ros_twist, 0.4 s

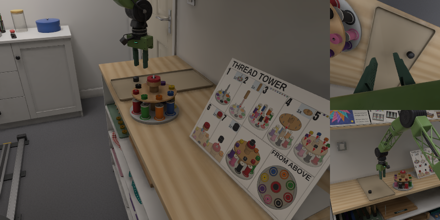R 891 129 944, 0 0 -100, -51 86 0, 42. Base. Camera 535 -995 1369, 34 81 -48, 92 -39 0

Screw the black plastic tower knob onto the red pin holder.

twist: {linear: {x: 0.016, y: 0.202, z: -0.095}, angular: {x: -0.01, y: 0.00, z: 0.56}}
gripper: {position: 0.042}
cmd_vel: {linear: {x: 0.000, y: 0.000}, angular: {z: 0.000}}
